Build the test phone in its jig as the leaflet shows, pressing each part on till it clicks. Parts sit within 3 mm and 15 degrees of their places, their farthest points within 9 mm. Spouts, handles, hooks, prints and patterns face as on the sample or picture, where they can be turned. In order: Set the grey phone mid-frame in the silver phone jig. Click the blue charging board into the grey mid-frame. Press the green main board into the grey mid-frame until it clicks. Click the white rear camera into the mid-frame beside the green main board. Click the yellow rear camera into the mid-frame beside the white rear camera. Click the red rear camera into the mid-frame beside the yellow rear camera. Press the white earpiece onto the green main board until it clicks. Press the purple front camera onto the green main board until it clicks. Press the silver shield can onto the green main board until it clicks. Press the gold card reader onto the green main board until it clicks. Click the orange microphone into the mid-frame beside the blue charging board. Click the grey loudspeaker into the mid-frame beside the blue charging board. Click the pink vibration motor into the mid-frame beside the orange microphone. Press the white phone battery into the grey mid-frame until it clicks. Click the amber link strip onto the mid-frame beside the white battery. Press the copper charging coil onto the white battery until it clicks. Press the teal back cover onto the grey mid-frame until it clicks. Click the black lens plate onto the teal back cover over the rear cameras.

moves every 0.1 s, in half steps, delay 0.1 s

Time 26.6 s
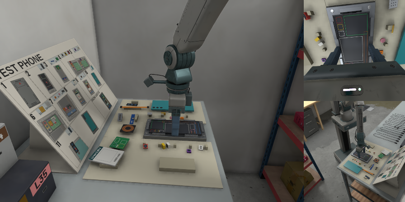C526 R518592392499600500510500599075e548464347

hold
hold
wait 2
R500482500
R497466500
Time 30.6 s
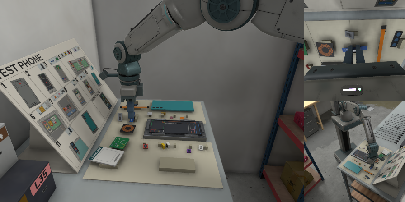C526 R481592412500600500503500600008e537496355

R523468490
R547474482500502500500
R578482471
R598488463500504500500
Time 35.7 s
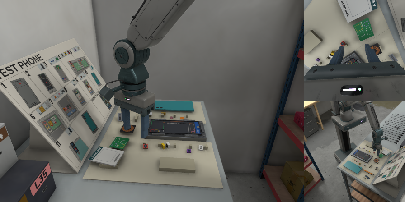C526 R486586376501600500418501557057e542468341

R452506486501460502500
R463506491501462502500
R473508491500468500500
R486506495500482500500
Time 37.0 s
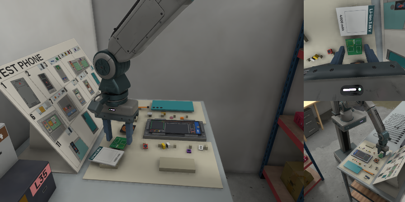C526 R476591373501600500404501528053e537478343

hold
hold
R500500500500500500486
hold
hold
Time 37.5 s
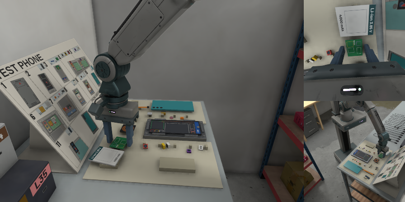C526 R476593373501600500404501528053e537478343

hold
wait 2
R500484500
R501468502e507478490
R514462512498496501500
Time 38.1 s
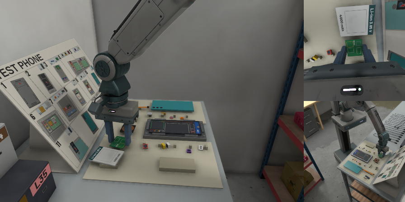C526 R476591373501600500404501528042e537478343

R533472523500494500500
R553480543500490500500
R564486552500488500500
R572492558498486501500
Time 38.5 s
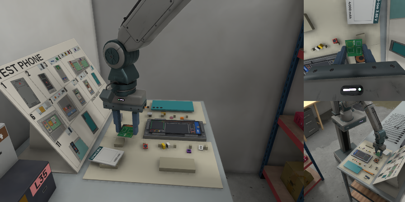C526 R483585379500600500403500523042e541472344

R572498558500486500500
R572504558500486500500
R570510555500488500500
R558514546500490500500
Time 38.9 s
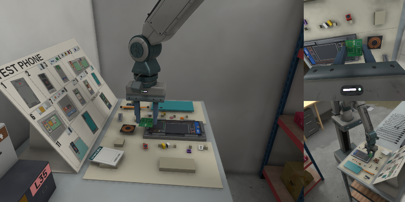C526 R497585390500600499401500514042e549467353

R540514533500492500500
R518510514
hold
R500500500
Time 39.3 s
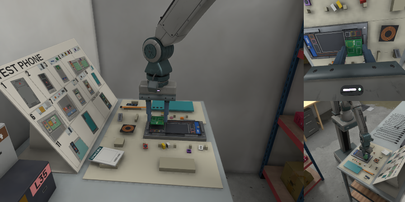C526 R504588396500600499400500510042e554467358

hold
hold
R500510500
R501518502
R501518502
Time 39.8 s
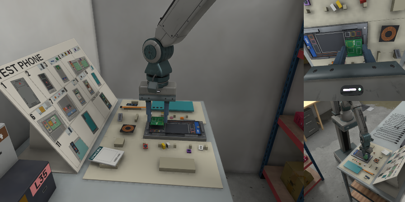C526 R504589396500600499400500510042e554468358

R498512501500498500500
hold
R500502500500500500510
R500500500500500500504
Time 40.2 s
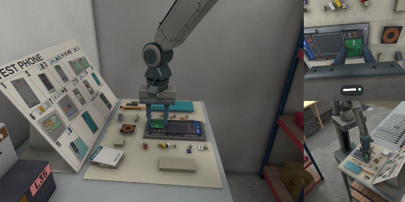C526 R504591396500600499400500509047e553469359

hold
R500500500
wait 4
R500496500
R500494500
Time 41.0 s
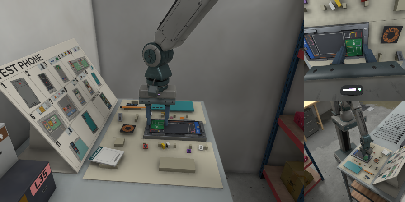C526 R504591396500600499400500509046e553469359

hold
hold
R502500499500500500460
R502500499500500500460
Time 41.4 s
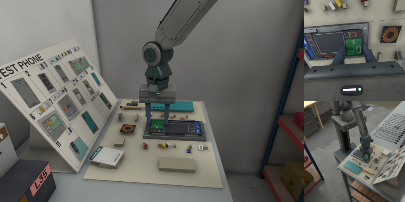C526 R504590396500600499400500509044e553469359

R500500500500500500471
hold
hold
R500506500
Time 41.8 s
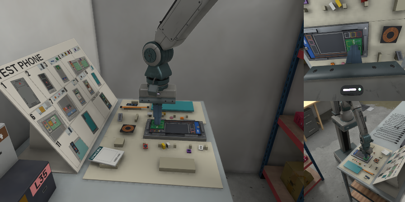C526 R504590396500600499400500509000e553469359

R500514500
R500520500
R500522500
hold
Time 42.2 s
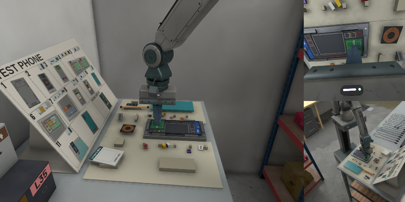C526 R504591396500600499400500509000e553470359

R502522499
hold
hold
R503498500
R502478499500502497500e501482484
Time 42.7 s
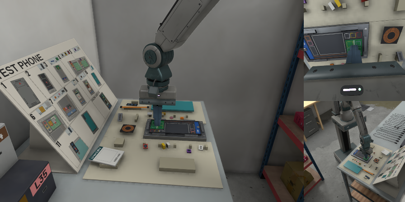C526 R504591396499600500400500509000e553470359

R502470496506514498500e494474469
R502474489512526499523e483474455
R505486484516534498500
R505488481515536496500
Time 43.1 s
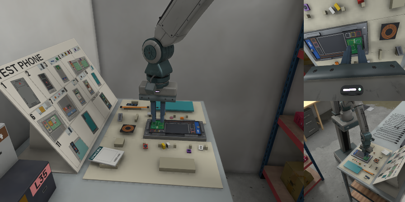C526 R504587395501600504402500520023e552466355

R508490474516536495500
R510494470515536494500
R511498464515536494500
R511496464514536492500
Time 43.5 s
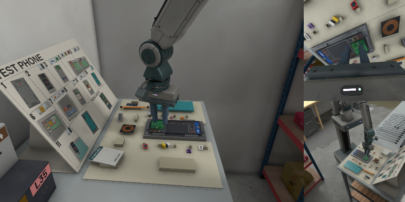C526 R506586390507599514410500544023e547463342

R511496462514534492500
R511498462513534490500
R513500460512536489500
R513502460512536489500
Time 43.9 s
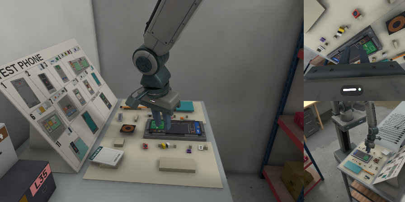C526 R509585382517596520424500564023e541463330

R512504463510536487500
R510506467510536487500
R509508473509536486500
R508510474509536486500
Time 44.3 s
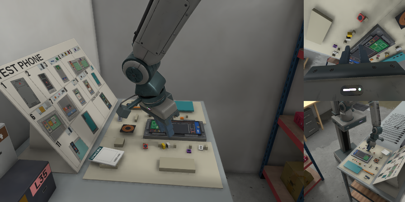C526 R511586375530593522442500582023e536467320

R505508481508532487500
R503504488506528488500
R502502493
R500502497500506497500
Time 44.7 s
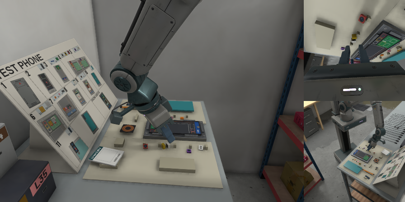C526 R512587372543588518461500592023e531473316

hold
R501500502
hold
hold
R501506502500498500497
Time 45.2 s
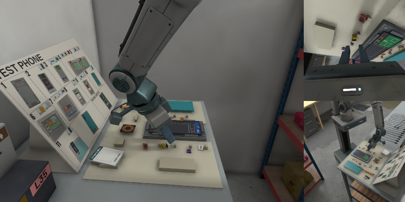C526 R512587372543588518462500592023e531474316

R502514503500498500497
R502524503e492518499
R501528502e490522500
R502524499e492518499
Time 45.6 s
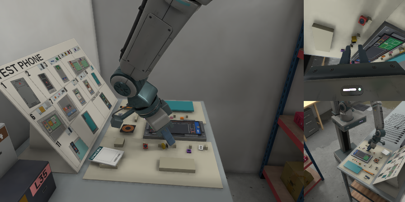C526 R512590372543588518461500592020e530476316

R500514500
hold
hold
hold
R500500500500500500489
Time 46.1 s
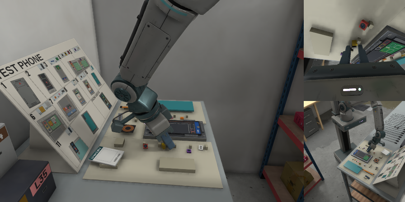C526 R512593372543588518461500592020e529478316

hold
hold
hold
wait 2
R502494499
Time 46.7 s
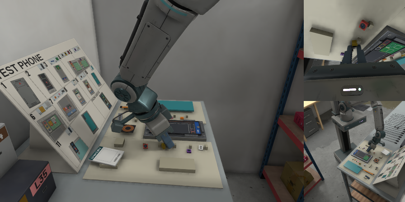C526 R512593372543588518461500592012e529478316

R502486499
R500472500
R500462500498500501500
R495466496492500513500
